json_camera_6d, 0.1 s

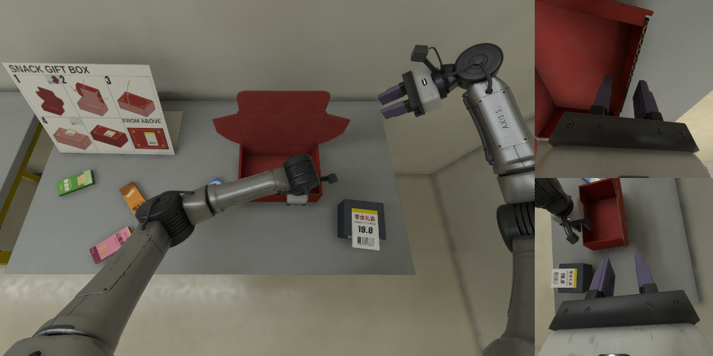R 300 -183 578, -74 25 62, 0 -93 37, 34. L 80 52 707, 0 36 93, 0 93 -36, 35. Head 0 69. Camera 752, 0 -36 -93
{"right": {"position": [0.300, -0.183, 0.578], "rotation": [-0.669, -0.270, -0.692, -0.002, -0.931, 0.365], "gripper": 0.034}, "left": {"position": [0.080, 0.052, 0.707], "rotation": [1.000, 0.002, -0.001, -0.003, 0.932, -0.361], "gripper": 0.035}, "head": [0.001, 1.200]}

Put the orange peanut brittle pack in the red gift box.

{"right": {"position": [0.300, -0.183, 0.577], "rotation": [-0.669, -0.270, -0.692, -0.002, -0.931, 0.365], "gripper": 0.034}, "left": {"position": [0.066, 0.040, 0.692], "rotation": [0.998, -0.063, 0.010, 0.063, 0.937, -0.345], "gripper": 0.035}, "head": [-0.001, 1.200]}
